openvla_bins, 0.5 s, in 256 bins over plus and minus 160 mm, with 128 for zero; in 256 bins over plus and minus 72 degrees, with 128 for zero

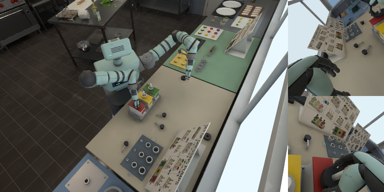R -51 50 1106, 6 64 77, 12 76 -64, 45, tips 12 9 104, 21 67 105, 5 68 105. L 297 -143 1093, 6 64 77, 15 -77 62, 46, tips 13 -10 104, 20 -68 106, 5 -68 105. Base. Camera 1019, -7 -64 -77

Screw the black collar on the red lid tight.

128 127 129 125 86 77 180 129 124 128 128 133 128 128 134 128 128 128 128 128 128 128 145 128 128 128 128 128 128 128 128 128 128 128 128
